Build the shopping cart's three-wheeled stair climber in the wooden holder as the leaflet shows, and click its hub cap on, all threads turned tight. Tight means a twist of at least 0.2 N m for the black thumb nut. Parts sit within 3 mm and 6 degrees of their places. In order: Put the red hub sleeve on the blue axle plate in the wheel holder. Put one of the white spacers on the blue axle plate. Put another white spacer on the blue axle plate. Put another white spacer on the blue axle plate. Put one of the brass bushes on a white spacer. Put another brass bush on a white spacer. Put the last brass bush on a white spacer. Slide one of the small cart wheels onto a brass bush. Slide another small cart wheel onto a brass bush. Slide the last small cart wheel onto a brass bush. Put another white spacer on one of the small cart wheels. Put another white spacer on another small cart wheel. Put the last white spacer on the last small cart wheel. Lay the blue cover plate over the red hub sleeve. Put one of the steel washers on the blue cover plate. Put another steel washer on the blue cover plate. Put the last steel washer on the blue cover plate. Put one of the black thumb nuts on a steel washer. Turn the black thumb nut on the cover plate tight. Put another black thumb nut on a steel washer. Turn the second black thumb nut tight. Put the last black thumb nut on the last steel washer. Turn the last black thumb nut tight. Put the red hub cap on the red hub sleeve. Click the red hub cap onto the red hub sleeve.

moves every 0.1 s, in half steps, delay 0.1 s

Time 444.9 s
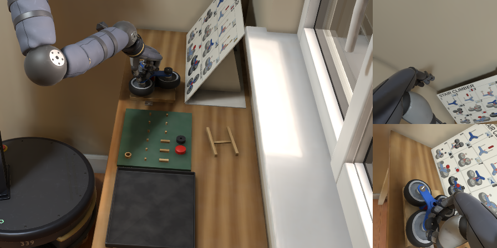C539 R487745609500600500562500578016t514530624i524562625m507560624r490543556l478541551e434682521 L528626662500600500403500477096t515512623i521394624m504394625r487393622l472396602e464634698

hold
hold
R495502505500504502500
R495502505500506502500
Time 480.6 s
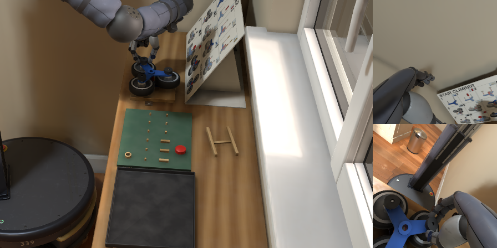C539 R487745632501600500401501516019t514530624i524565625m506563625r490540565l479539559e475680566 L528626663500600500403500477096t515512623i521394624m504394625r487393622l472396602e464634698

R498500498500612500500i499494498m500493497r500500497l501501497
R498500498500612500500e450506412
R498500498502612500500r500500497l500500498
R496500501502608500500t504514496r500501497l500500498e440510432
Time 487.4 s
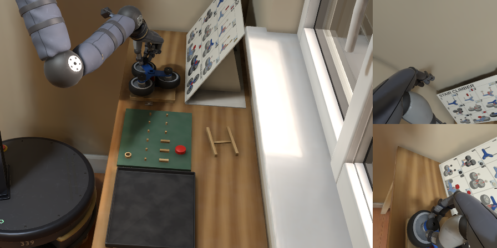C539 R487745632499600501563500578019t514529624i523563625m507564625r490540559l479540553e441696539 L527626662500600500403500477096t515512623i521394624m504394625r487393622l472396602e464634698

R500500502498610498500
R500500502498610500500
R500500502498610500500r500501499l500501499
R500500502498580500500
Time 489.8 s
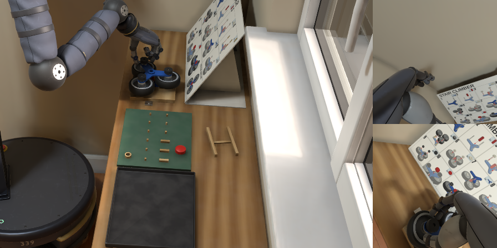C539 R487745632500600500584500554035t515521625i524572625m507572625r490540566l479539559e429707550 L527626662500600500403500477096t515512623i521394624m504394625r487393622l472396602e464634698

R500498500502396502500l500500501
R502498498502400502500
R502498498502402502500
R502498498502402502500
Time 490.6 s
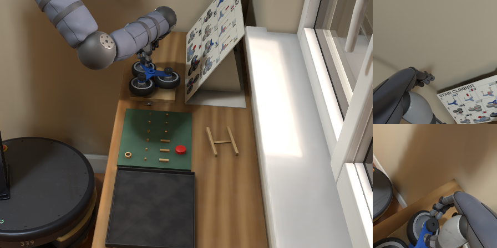C539 R487745632500600499452501588035t515521625i524572625m507572625r490540566l479539559e461685544 L527626662500600500403500477096t515512623i521394624m504394625r487393622l472396602e464634698

R500498500500410502500
R500498500500448500500
hold
R498500498498498500500
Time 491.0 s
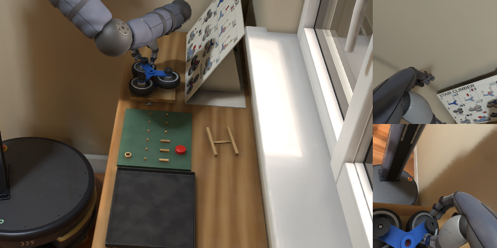C539 R488745632500600500415500552035t515521625i524572625m507572625r490540566l479539559e469683557 L528626663500600500403500477096t515512623i521394624m504394625r487393622l472396602e464634698

hold
hold
hold
hold
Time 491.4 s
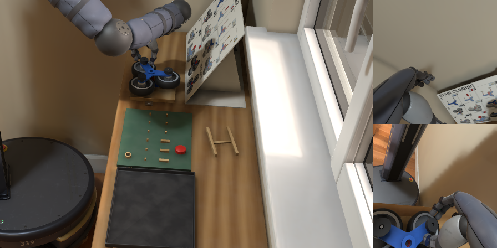C539 R487745632500600499415500552035t515521625i524572625m507572625r490540566l479539559e470683558 L527626662500600500403500477096t515512623i521394624m504394625r487393622l472396602e464634698

R500500500
hold
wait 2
R500500498500454500500t500506500i500495500m500495500
R500500498502408500500
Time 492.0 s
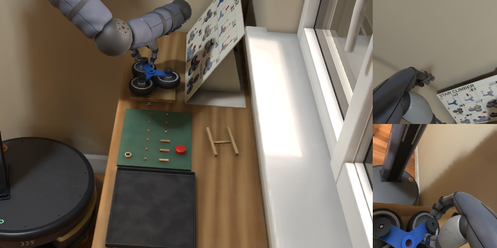C539 R487745632500600499415500552035t515521625i524572625m507572625r490540566l479539559e470683558 L527626662500600500403500477096t515512623i521394624m504394625r487393622l472396602e464634698

R502498502502390500500t500506500i500495500m500495500e540474583
R500498502500402500500t500506500i500495500m500495500
R500498500498476500500t500505500i500495500m500495500
R500500498498558500500t500501499i500495500m500495500
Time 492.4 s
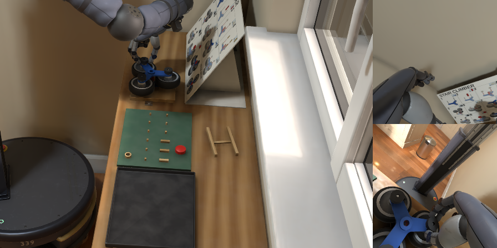C539 R488745632500600501401500486022t515528625i524566625m507566625r490540566l479539559e476679572 L528626663500600500403500477096t515512623i521394624m504394625r487393622l472396602e464634698

R499502496500600500500t500502499i500498500m499500500
R499502496502608500500t502509498i499497499m499498499r500500499l500500499
R502500498500610500500t503515496i499496498m499496498r500500497l501500498e457512407
R500500500500610500500t504518495i499493497m500493497l501500497
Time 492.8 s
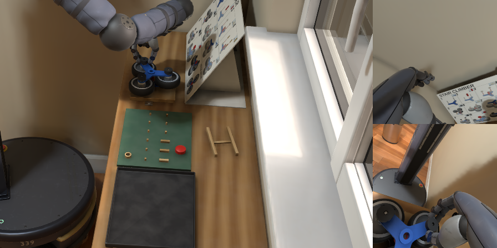C539 R487745632500600500409500541020t514529624i524564626m506564625r490540566l478539559e471683560 L527626662500600500403500477096t515512623i521394624m504394625r487393622l472396602e464634698

R498500500500608500500t503516496r500500497
R498500500502608500500t503515496i499492498r500500497l501501497
R498500500502604500500r500500497
R498500500502600500500r500500497l500500498e439520454
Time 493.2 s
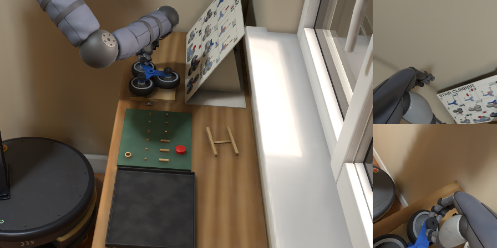C539 R488745632500600499466501594018t514531624i524564625m506563625r490540562l479539556e460684543 L527626662500600500403500477096t515512623i521394624m504394625r487393622l472396602e464634698

R498500500500598500500i498492498r500501497l500500498
R498500502500596498500
R498500502500598498500e423560513
R498500502500604498500r500501498l500501498
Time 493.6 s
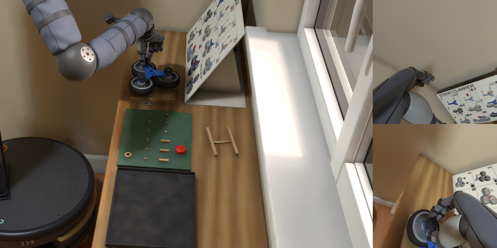C539 R488745631499600499536501593018t515531624i524564625m506563625r490540559l479540553e448690536 L527626662500600500403500477096t515512623i521394624m504394625r487393622l472396602e464634698

R501500504500608498500
R501500504500608498500
R500500502500610498500r499501499l500501499
R502500502500610498500
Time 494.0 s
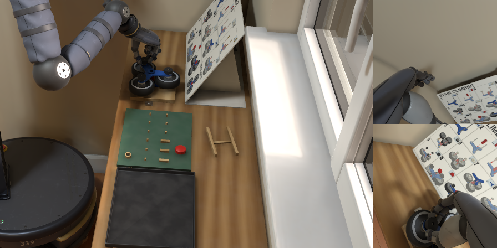C539 R487745631499600500591500542018t514530625i524564625m506562625r490541557l478541551e430706549 L527626662500600500403500477096t515512623i521394624m504394625r487393622l472396602e464634698

R502500502498586498500e463536600
R500500502498544498500
R502500502
hold
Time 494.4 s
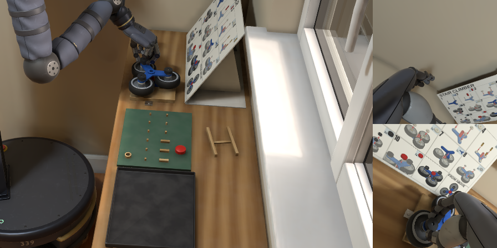C539 R487745632500600500599500485018t514530625i524564625m506562625r490542556l478542551e421714567 L527626663500600500403500477096t515512623i521394624m504394625r487393622l472396602e464634698

hold
Rt502509498i499496499m500497499r500501500
Rt500501500i500499500m500499500r500500499
Rt500499500i500501500m500501500r500499500
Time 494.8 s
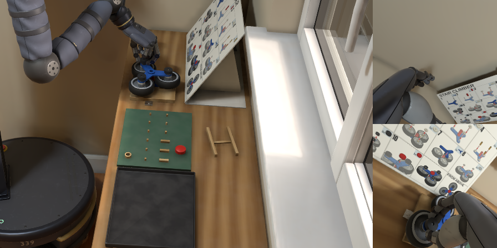C539 R487745631500600500599500484018t514529625i523564625m506562625r490542556l478542551e421714567 L527626662500600500403500477096t515512623i521394624m504394625r487393622l472396602e464634698

Rt500498500i500503500m500503500r500499500
Rt500497500i500504500m500504500
Rt500494499i500507500m500508500r500500502l500499501
Rt501494499r500499506l501497503
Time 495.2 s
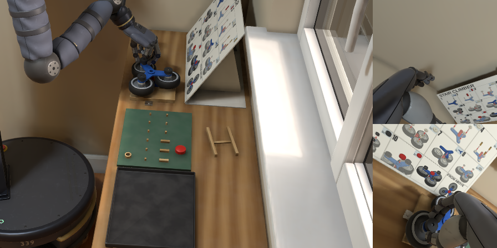C539 R488745631500600500599500484024t514526625i523566625m506565625r490541556l478542551e421714567 L527626662500600500403500477096t515512623i521394624m504394625r487393622l472396602e464634698

Rt501497500r500499504l501498505
Rr500500503
Rr500500502l500500502
R500500500500480500500l500501503
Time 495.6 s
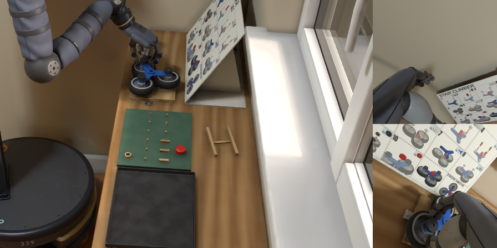C539 R488745632501600500599499485035t515521625i523572625m506571625r490540561l479539555e421714567 L527626662500600500403500477096t515512623i521394624m504394625r487393622l472396602e464634698

R500500500500440500500r500500502l500500504
R500500498500408500500r500500502l500500503
R500498498500398502500r500500502e564442390
R500498498500396502500r500500502l501500501
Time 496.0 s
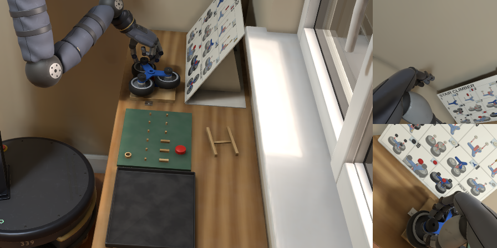C539 R487745632500600500597500522035t515521625i523572625m506571625r490540564l478539559e426710555 L527626663500600500403500477096t515512623i521394624m504394625r487393622l472396602e464634698

R500498500502394500500r500500502
R500500500502396500500
R502498500502400502500
R502498498502404502500
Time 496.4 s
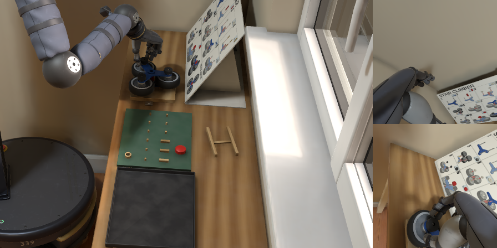C539 R487745632501600499555500584035t515521625i523572625m506571625r490540566l479539560e442695538 L527626662500600500403500477096t515512623i521394624m504394625r487393622l472396602e464634698

R504498497502404502500
R502498500500404502500
R502498502500400500500
R500498502502396500500
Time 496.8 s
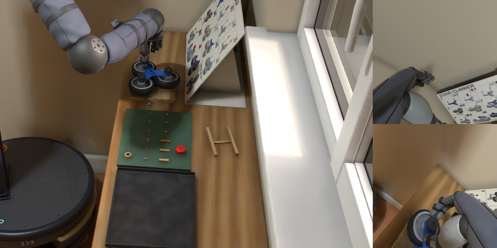C539 R487745631500600499487501599035t515521625i523572625m506571625r490540566l479539560e458684539 L527626662500600500403500477096t515512623i521394624m504394625r487393622l472396602e464634698

R500498502502396502500
R500498502500402502500
R500498500500438502500
R500500500498476500500
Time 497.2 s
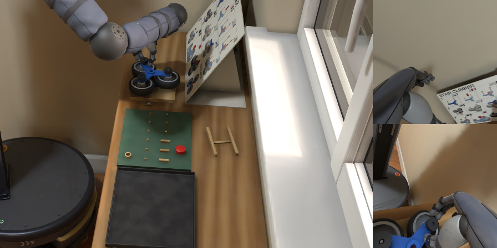C539 R488745632500600501423500564035t515521625i523572625m506571625r490540566l479539560e468682553 L527626662500600500403500477096t515512623i521394624m504394625r487393622l472396602e464634698

hold
hold
hold
hold
